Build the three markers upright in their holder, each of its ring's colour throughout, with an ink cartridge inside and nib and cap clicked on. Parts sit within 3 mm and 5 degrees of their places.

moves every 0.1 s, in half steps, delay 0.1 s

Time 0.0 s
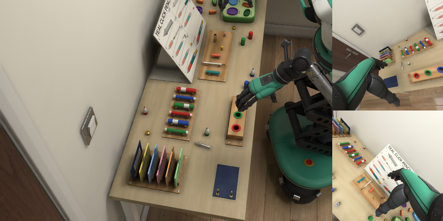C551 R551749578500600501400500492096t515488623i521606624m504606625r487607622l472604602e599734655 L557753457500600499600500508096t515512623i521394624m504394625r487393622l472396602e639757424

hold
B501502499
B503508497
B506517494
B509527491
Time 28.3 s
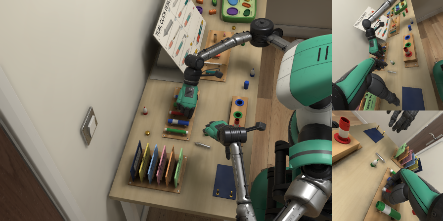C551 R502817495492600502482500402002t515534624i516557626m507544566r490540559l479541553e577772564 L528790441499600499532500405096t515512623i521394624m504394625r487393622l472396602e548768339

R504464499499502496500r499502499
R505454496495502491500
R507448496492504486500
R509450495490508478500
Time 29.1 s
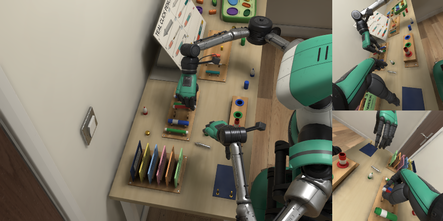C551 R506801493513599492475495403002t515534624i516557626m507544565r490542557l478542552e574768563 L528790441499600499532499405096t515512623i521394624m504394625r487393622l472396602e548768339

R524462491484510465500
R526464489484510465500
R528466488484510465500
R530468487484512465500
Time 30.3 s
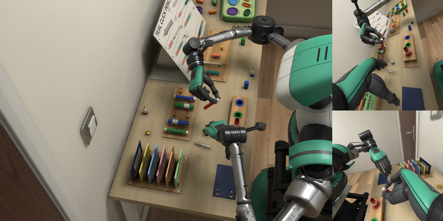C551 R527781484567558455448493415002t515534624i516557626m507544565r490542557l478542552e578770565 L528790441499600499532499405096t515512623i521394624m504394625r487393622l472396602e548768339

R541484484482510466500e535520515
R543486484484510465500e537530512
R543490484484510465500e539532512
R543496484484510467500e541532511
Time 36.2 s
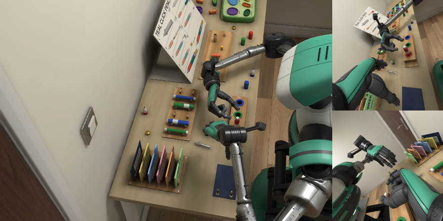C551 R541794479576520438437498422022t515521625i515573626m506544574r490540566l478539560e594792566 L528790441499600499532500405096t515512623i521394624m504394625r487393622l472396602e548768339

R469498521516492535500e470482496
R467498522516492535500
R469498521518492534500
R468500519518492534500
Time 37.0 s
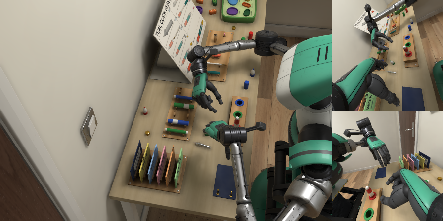C551 R527796488561566456450489414022t515520625i515573626m506544574r490540566l478539560e583786564 L528790441499600499532500405096t515512623i521394624m504394625r487393622l472396602e548768339

R470504519518492534500
R472504518516492535500
R472504520516492535500
R471506521516492535500e497484503
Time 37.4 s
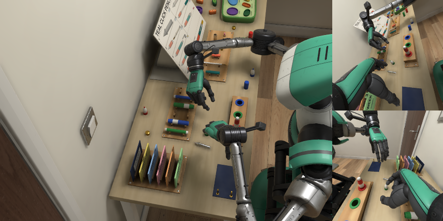C551 R521798492545583468458489410022t515520625i515573626m506544574r490540566l478539560e580784563 L528790441499600499532500405096t515512623i521394624m504394625r487393622l472396602e548768339

R471506521516492535500
R472508518516492535500
R474510518518492534500
R474510518518492534500
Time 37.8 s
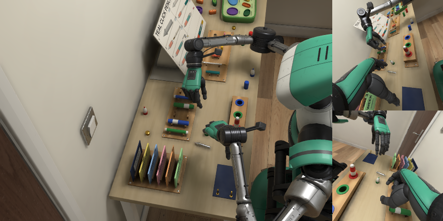C551 R514800497525595480466489407022t515520625i515573626m506544574r490540566l478539560e580781563 L528790441499600499532500405096t515512623i521394624m504394625r487393622l472396602e548768339

R474512520516492533500
R474514520516490533500
R474516520516490535500
R476520517516492535500
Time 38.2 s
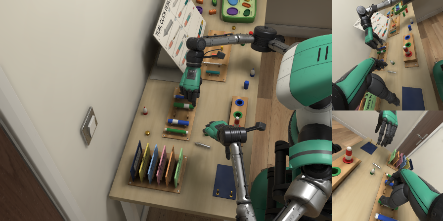C551 R508802501503600492474493404022t515520625i515573626m506544574r490540566l478539560e581781564 L528790441499600499532500405096t515512623i521394624m504394625r487393622l472396602e548768339

R478522517516494533500
R483522513513494525500
R486522510510494520500
R491518507506496513500
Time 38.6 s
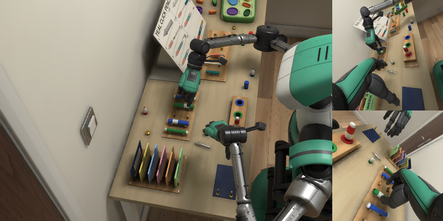C551 R502807505481598502480498402022t515520625i515573626m506544574r490540566l478539560e584782566 L528790441499600499532500405096t515512623i521394624m504394625r487393622l472396602e548768339

R497514503504498507500
hold
R500502500
hold
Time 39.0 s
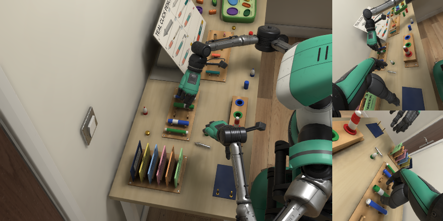C551 R501810506475597505482500402022t515520625i515573626m506544574r490540566l478539560e585783566 L528790441499600499532500405096t515512623i521394624m504394625r487393622l472396602e548768339

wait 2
R502514501500502500500t500506500i500493500e507498504
R502530501e512502505
R502536501i500493500
R500530500t500505500i500493500
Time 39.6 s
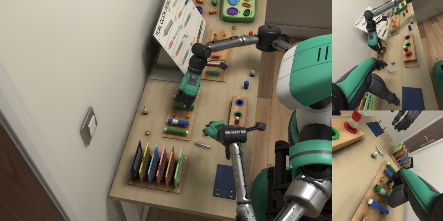C551 R501812506475597505481500402016t515524625i516568626m506543574r490540566l478539560e586782566 L528790441499600499532500405096t515512623i521394624m504394625r487393622l472396602e548768339

R500520500t500505500i500493500
R500512500i500492500
Rt500505500i501492500
Rt500501500i501496499
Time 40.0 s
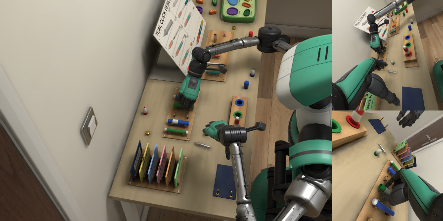C551 R501817506475597505481500402008t515530625i515561627m506544574r490540566l478539560e587784566 L528790441499600499532500405096t515512623i521394624m504394625r487393622l472396602e548768339

Rt500506498i502490496m500500499l501500499
Rt501512496i503485494m500500497r500500497l501500497
Rt501516495i503481493
Rm500500497r500500497
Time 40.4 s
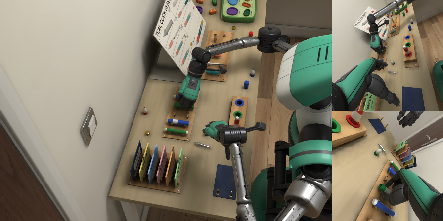C551 R501817506475597505481500402006t515531624i516560626m506544573r490540565l479539559e587784566 L528790441499600499532500405096t515512623i521394624m504394625r487393622l472396602e548768339

Rm500500497r500500497l501500498
R502500501m500500497l501501498
Rm500500497r500500497l501501498
Rt502515495m500500497r500501497l500500498
hold
R502496501m500500497r500501497l500500498
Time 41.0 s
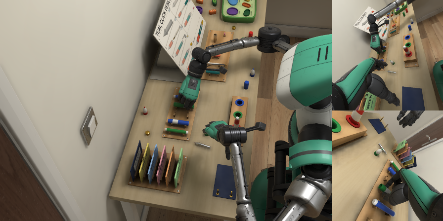C551 R501817506475597505481500402005t515532624i516559626m506544568r490540560l479540554e587784566 L528790441499600499532500405096t515512623i521394624m504394625r487393622l472396602e548768339

R502490501
R502478501m500500497r500501498l500501498
R504466499497502497500t502513496i503485494m500500497
R507458496495504491500t501508498i502490497m500501498l500501499
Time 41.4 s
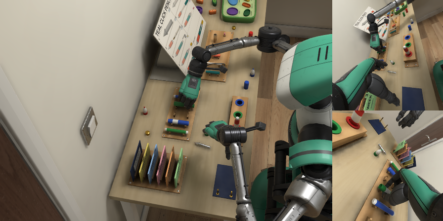C551 R501815506475597505481500402005t515531624i516559626m506544565r490541557l479540552e587783567 L528790441499600499532499405096t515512623i521394624m504394625r487393622l472396602e548768339

R513456494491504484500t500507498i501492497r499501499
R519460495490506478500r499501500l500501500
R525466493486508473500t501508498m500500501
R529472492484510467500i501492498r500500501
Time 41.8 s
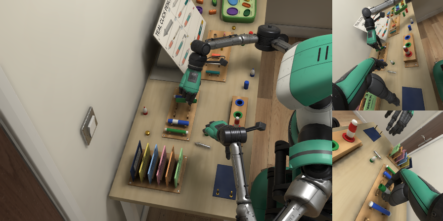C551 R504807505485599501478497402007t515530624i516559626m506545563r490542556l478541551e585781566 L528790441499600499532500405096t515512623i521394624m504394625r487393622l472396602e548768339

R531476491484510465500
R533480491484510465500
R535482490484510465500
R535484490484510465500
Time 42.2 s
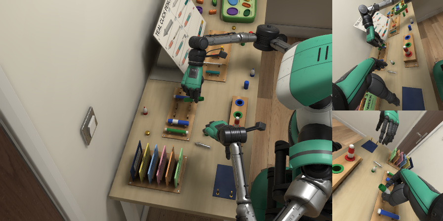C551 R511802503507599490470493405007t516530624i516559626m506545564r490542557l478542551e583781566 L528790441499600499532500405096t515512623i521394624m504394625r487393622l472396602e548768339

R535486490484510465500e505496505
R537488490484510465500
R537488492484510465500
R537488492482510466500
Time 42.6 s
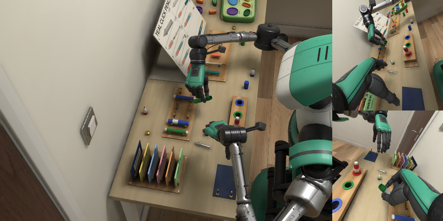C551 R519799501530593478461491408007t516530624i516559626m506545564r490542557l478542551e584780566 L528790441499600499532499405096t515512623i521394624m504394625r487393622l472396602e548768339

R537490492482510466500
R538492489484510465500
R538494489484510465500
R538494489484510465500
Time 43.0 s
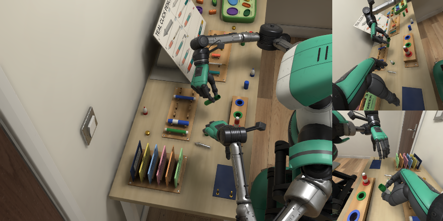C551 R527797498549580465452491413007t516530624i516559626m506545564r490542557l478542551e588782568 L528790441499600499532500405096t515512623i521394624m504394625r487393622l472396602e548768339

R538496489484510465500
R540496489484510465500
R540498489482510466500
R541498491483510468500
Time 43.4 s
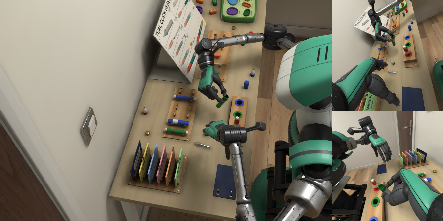C551 R535795496563562453444494417007t516530624i516559626m506545564r490542557l478542551e593783569 L528790441499600499532500405096t515512623i521394624m504394625r487393622l472396602e548768339

R541500491484510467500e539492512
R539502491484510467500e537490512
R537506490485508469500
R529512492487506475500
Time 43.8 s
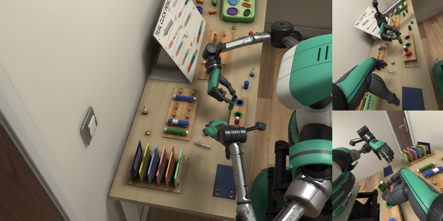C551 R544794493571540442438499422007t516530624i516559626m506545564r490542557l478542551e601782572 L528790441499600499532500405096t515512623i521394624m504394625r487393622l472396602e548768339

R521514494491506482500
R513516496495504489500
R508514498
R502510499
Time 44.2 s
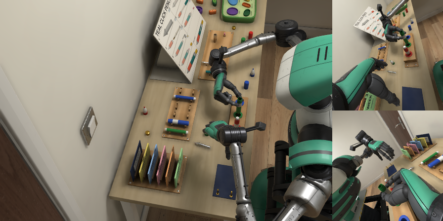C551 R549796492573526437434502425007t516530624i516559626m506545564r490542557l478542551e606782573 L528790441499600499532500405096t515512623i521394624m504394625r487393622l472396602e548768339

hold
hold
hold
hold
R500502500501500504500
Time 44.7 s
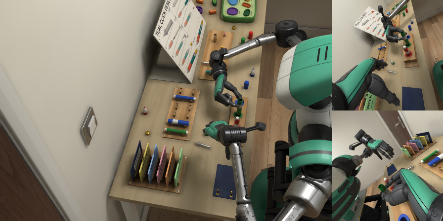C551 R549798492573525437434502424007t516530624i516559626m506545564r490542557l478542551e606782573 L528790441499600499532500405096t515512623i521394624m504394625r487393622l472396602e548768339

R499504498500500506500
R499508498
R500510500
R500512500
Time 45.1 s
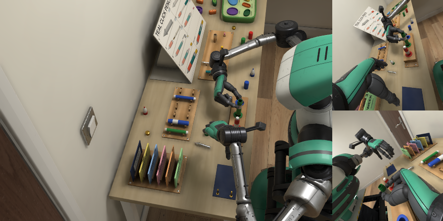C551 R549799491573527437435500424007t516530624i516559626m506545564r490542557l478542551e606783573 L528790441499600499532500405096t515512623i521394624m504394625r487393622l472396602e548768339

R500512500
R500510500
R500506500
hold
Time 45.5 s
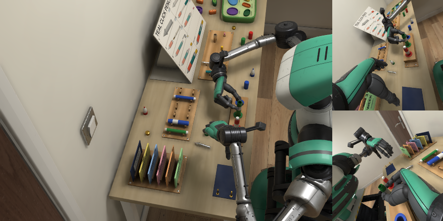C551 R549801492573527437434500424007t516530624i516559626m506545564r490542557l478542551e606784572 L528790441499600499532500405096t515512623i521394624m504394625r487393622l472396602e548768339

hold
R500502500506500507500
R500506500510500514500
R502510499516500520500
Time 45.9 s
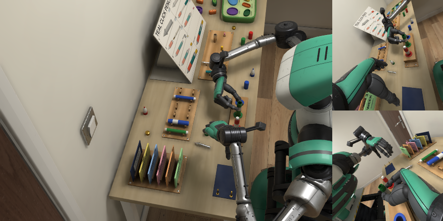C551 R549802492572531438434500424007t516530624i516559626m506545564r490542557l478542551e606784572 L528790441499600499532499405096t515512623i521394624m504394625r487393622l472396602e548768339

R502514499519500522500
R502516499518500520500
R502516499513500515500
R502512499507500509500
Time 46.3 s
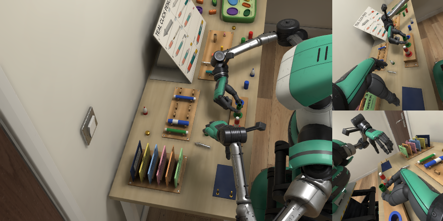C551 R549806492567547442435500424007t516530624i516559626m506545564r490542557l478542551e607781573 L528790441499600499532500405096t515512623i521394624m504394625r487393622l472396602e548768339

R500508500503500503500
R500506500
hold
hold
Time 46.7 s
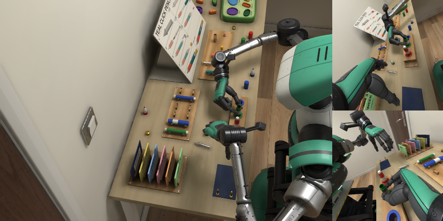C551 R549807492565550443435500424007t516530624i516559626m506545564r490542557l478542551e608781573 L528790441499600499532500405096t515512623i521394624m504394625r487393622l472396602e548768339

hold
R500498500t501504499i501496499
R500496500t501500500i500499500
Rt500499500i500501500
Rt500498500i500502500
Rt500498500i500502500
